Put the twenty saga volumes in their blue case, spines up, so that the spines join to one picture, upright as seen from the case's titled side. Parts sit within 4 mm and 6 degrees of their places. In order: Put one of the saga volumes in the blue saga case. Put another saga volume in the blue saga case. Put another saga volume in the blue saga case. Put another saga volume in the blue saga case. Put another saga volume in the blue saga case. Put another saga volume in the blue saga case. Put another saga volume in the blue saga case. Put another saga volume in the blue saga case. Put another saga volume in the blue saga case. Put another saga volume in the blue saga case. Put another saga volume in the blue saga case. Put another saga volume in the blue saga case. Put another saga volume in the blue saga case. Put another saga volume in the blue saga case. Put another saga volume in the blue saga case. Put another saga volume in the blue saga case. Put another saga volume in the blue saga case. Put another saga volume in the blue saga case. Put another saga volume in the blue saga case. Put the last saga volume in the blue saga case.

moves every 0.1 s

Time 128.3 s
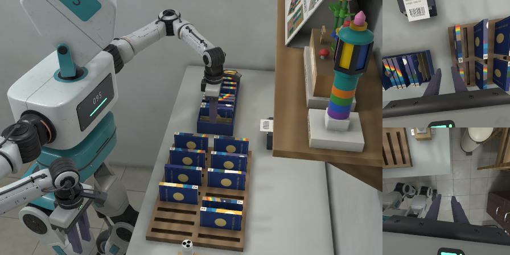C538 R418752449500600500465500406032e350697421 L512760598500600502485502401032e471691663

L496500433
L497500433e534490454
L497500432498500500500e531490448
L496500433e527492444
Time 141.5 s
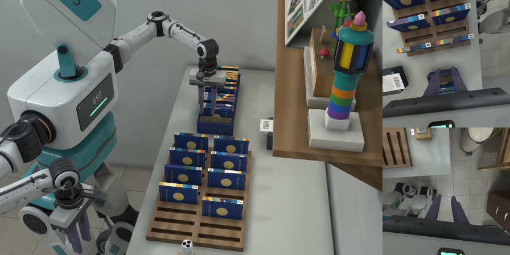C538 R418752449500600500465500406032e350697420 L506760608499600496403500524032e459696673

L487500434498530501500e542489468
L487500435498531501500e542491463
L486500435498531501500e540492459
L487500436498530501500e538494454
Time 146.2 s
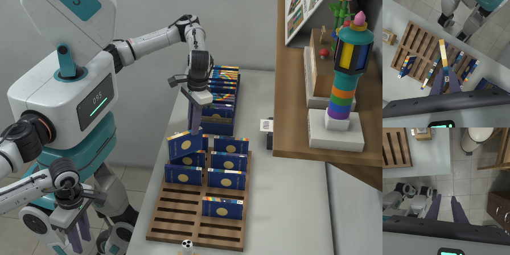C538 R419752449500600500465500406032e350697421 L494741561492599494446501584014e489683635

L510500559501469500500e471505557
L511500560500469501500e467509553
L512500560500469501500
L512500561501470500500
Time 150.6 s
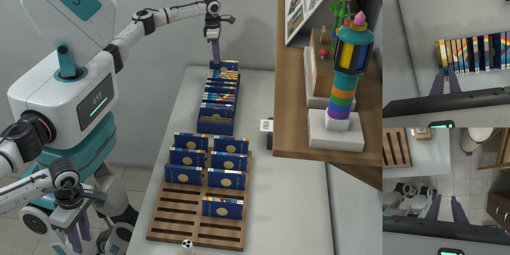C538 R419752449500600500465500406032e350697421 L519761709510599498486500401014e443699680

hold
hold
hold
L499506500
L500513500
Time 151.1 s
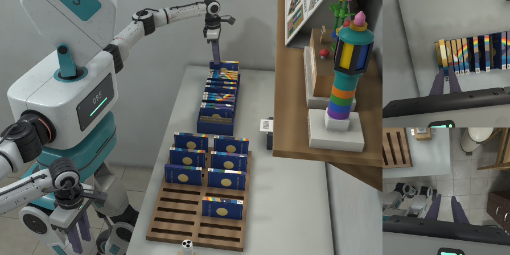C538 R418752449500600500465500406032e350697421 L519762709510599498486500401014e443699680

L500516500
L500514500
L500509500
L500505500500500501510
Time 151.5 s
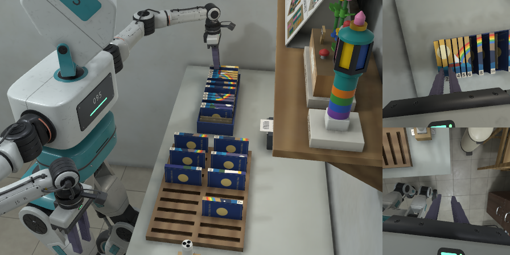C538 R419752449500600500465500406032e350697421 L519768709510599498486500401014e444699680

L500502500500500501509
hold
hold
hold
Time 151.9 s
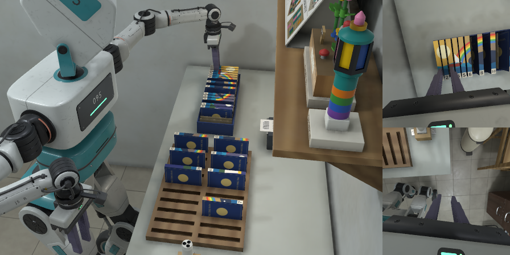C538 R418752449500600500465500406032e350697420 L519769709509600498486500401023e444699680

hold
L500499498500501500500
L500491492500503500500
L500483484500507500509
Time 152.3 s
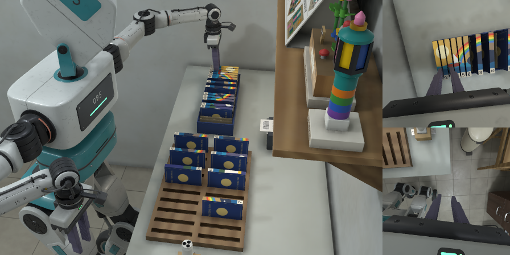C538 R419752449500600500465500406032e350697420 L519767708509600498484500401023e444699680

L500480469500513500500e490504502
L500482454500519500500e490505502
L500489441500524501500e493504501
L499496432500528501500
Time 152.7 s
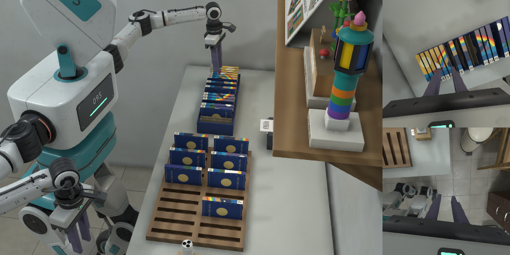C538 R419752449500600500465500406032e350697420 L519760690509600497458500409032e440700681

L499500428500529501500
L498501428500530502500
L498501428500531502500
L498501429500530501500
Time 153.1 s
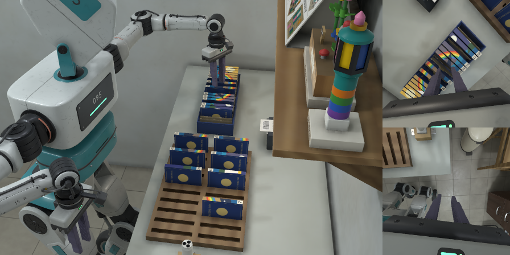C538 R418752449500600500465500406032e350697420 L519760659505600495423501437032e443699680

L499500430500530501500
L499500432500530501500
L499501432500530501500
L499500433500530500500
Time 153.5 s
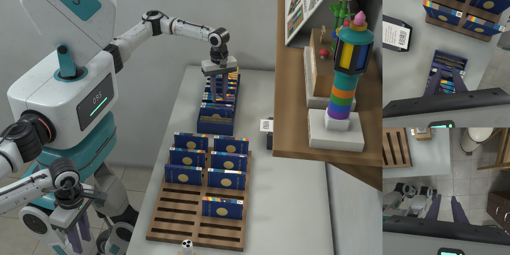C538 R418752449500600500465500406032e350697420 L519760629501600495403500477032e456697675

L500500434500530500500e537490475
L500500434500529500500e539487470
L501500435500529500500
L502500436500530500500
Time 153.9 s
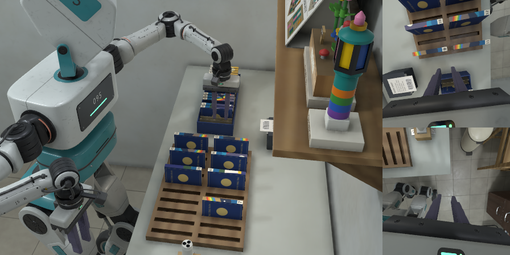C538 R418752449500600500465500406032e350697420 L519760600499600496402500522032e473692662

L502500436500530500500
L502500436500529499500
L503500435500529499500e530494448
L504500435500530499500e526493444
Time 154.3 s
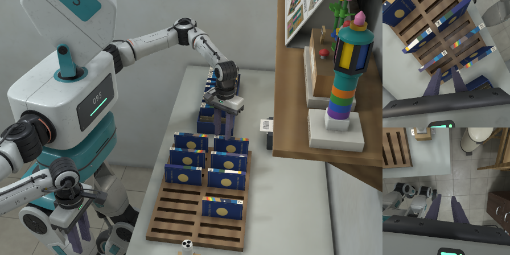C538 R419752449500600500465500406032e350697420 L520760572498600498422499562032e488690641

L505500435500530499500
L505500436500529499500
L505502435500529499500
L506503434500530498500
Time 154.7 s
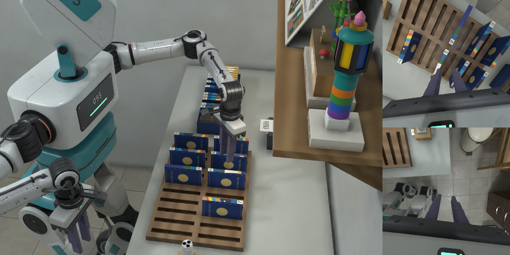C538 R418752449500600500465500406032e350697420 L522761543497600500457499590032e496690613

L507507434499530498500e499504434
L507509435499529498500
L506511443499526498500
L505511452499521498500
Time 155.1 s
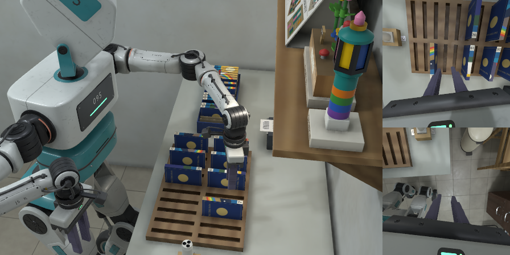C538 R418752449500600500465500406032e350697420 L524764516499600501499499600032e493693584

L505508466499515498500
L504504480500509499500
L503502492
L502501498499501499500
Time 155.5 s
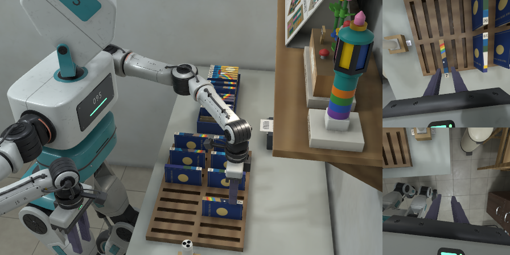C538 R418752449500600500465500406032e350697420 L525767506499600501515499599032e487696570

L502500500499500499500
hold
hold
L500505499
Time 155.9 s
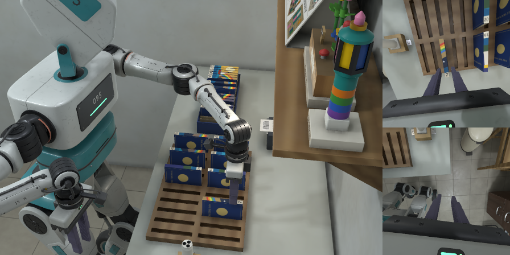C538 R418752449500600500465500406032e350697420 L525767506500600500515500599032e488696571

L499511499
L499513499
L500510500
L500507500
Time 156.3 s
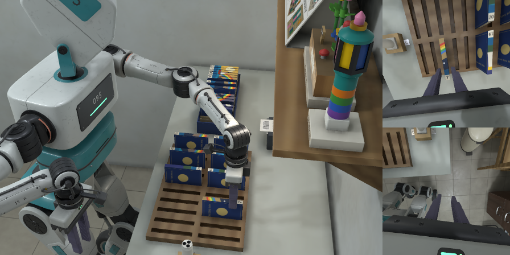C538 R418752449500600500465500406032e350697420 L525772505500600500515500599032e488699570

L500504500
hold
hold
L500500500500500500468
hold
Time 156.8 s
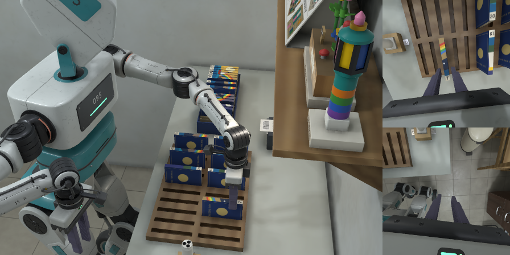C538 R418752449500600500465500406032e350697420 L525772505500600500515500599032e487699570

hold
hold
hold
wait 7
L500491501
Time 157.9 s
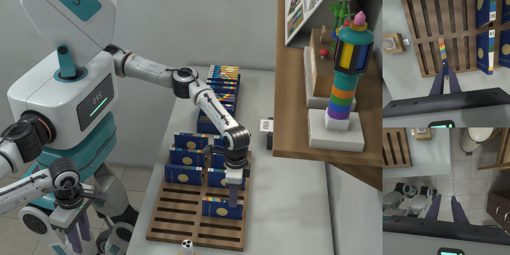C538 R418752449500600500465500406032e350697420 L525772505500600500515500599014e488699570

L500479501
L500461500e499476501
L499447501500499500500
L499443507500496500500
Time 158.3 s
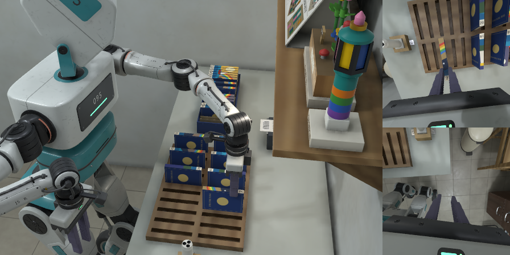C538 R419752449500600500465500406032e350697420 L525757505500600500514500599014e488690571

L499450516500492501500
L499467530500485501500
L497483544500479501500e516487552
L496494556500473501500e515491565
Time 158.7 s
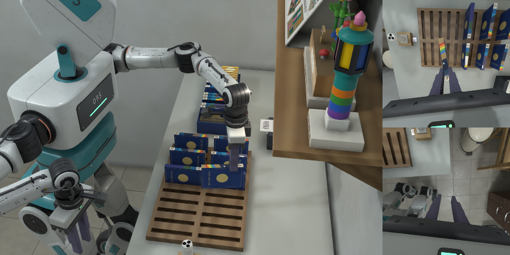C538 R419752449500600500465500406032e350697421 L524742518501600500493500600014e492682586

L496499564500468501500e511496568
L496501567501466501500e504498568
L496501568501466501500e498499564
L496501568501466501500e492500562
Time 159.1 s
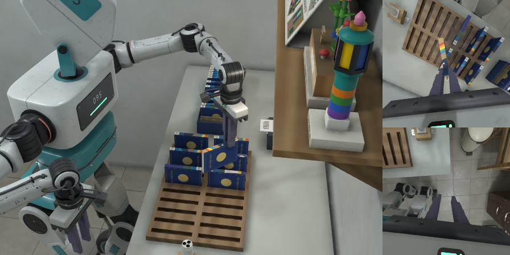C538 R419752449500600500465500406032e350697421 L523741546501600500447501585014e494680616

L496501568500467501500e487502560
L496500568500467501500e482503558
L496500568500466501500e478505555
L496501568501466501500e474507552
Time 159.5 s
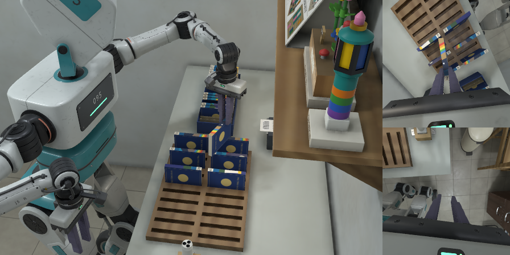C538 R419752449500600500465500406032e350697421 L521741575501600500413501548014e486682642

L496501568501466501500e471509548
L496501567500466501500e468510544
L496500567500467501500
L496500567501467501500
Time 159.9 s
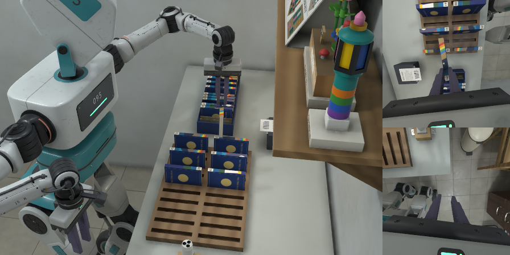C538 R418752449500600500465500406032e350697421 L519741605500600500400500499014e472687662

L497500567501467500500
L497500567501467500500
L496499567500467500500
L497499567500467500500
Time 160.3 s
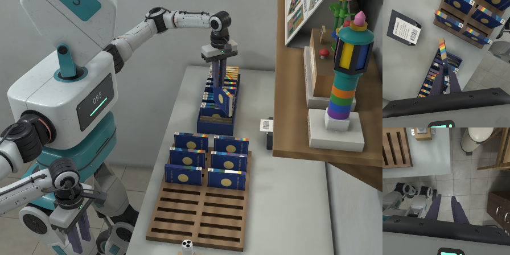C538 R419752449500600500465500406032e350697421 L517741634500600500413500451014e457694674

L497500567501467500500
L497500567501467500500
L497500566501467500500
L497500564501468499500
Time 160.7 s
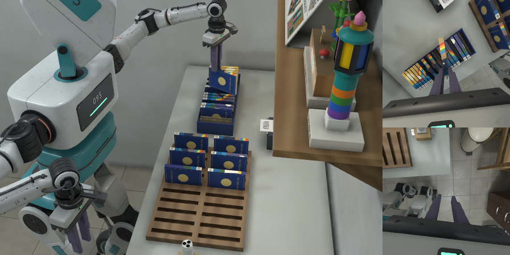C538 R418752449500600500465500406032e350697421 L516741663500600500448500415014e446698679

L497500560501470500500
L498500548501476500500
L499503534501483499500
L501510519501491499500
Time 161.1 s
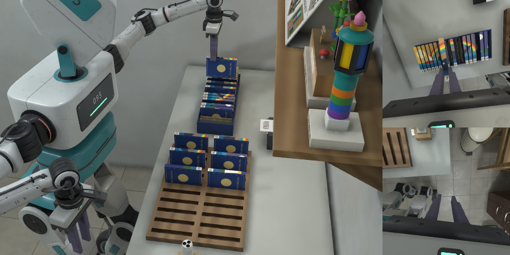C538 R419752449500600500465500406032e350697421 L514742684500600500482500402014e443699680

L501519508501496500500e496505500
L500526502e495506500
L500528500e493507501
L501522499e495504501
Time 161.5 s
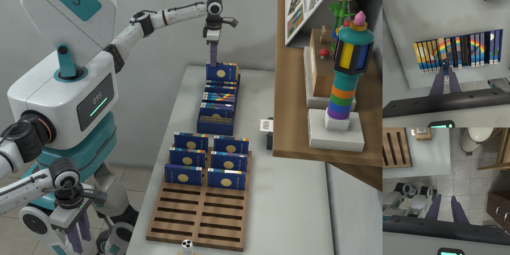C538 R419752449500600500465500406032e350697420 L514752686500600501486501401014e441701681

L500515500e496502501
L500507500
hold
hold
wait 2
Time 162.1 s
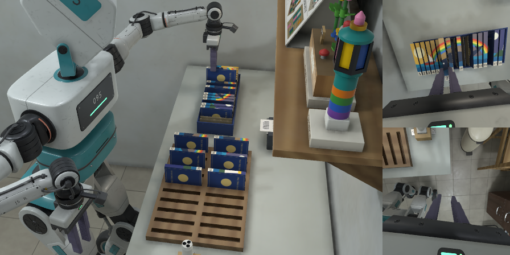C538 R419752449500600500465500406032e350697421 L514757686500600501486501401014e440702681

L501501499
L502503499500501499500
L501506499
L500507500
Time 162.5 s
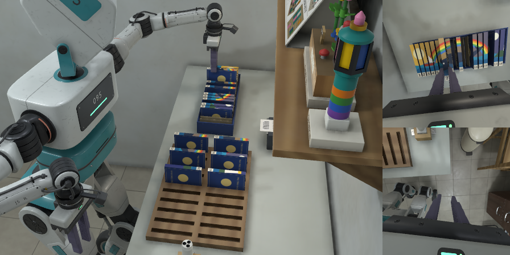C538 R419752449500600500465500406032e350697421 L515758686500600501485501401014e440702681

L500508500
L500507500
L500505500
L499504500
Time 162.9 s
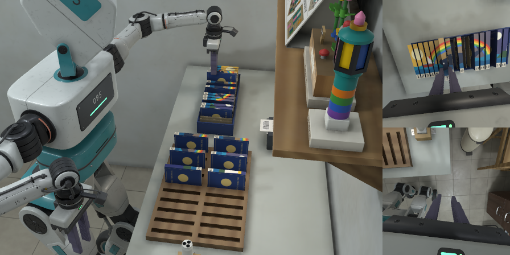C538 R419752449500600500465500406032e350697421 L515761686501600501485501401014e440702681

hold
hold
hold
L500506500
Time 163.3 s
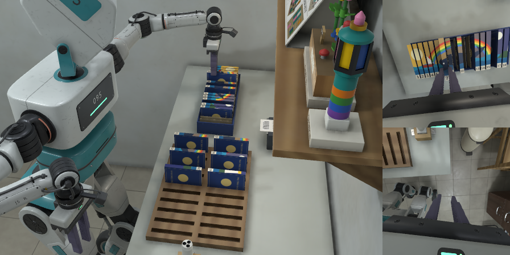C538 R419752449500600500465500406032e350697421 L515762686501600501485501401014e439702681

L500512500
L501515500
L501514500
L501510500
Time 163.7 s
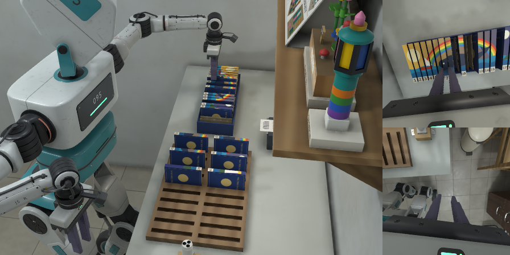C538 R419752449500600500465500406032e350697421 L515768686500600501485501401014e440702681

L500505500500500500510
L500502500500500500509
hold
hold
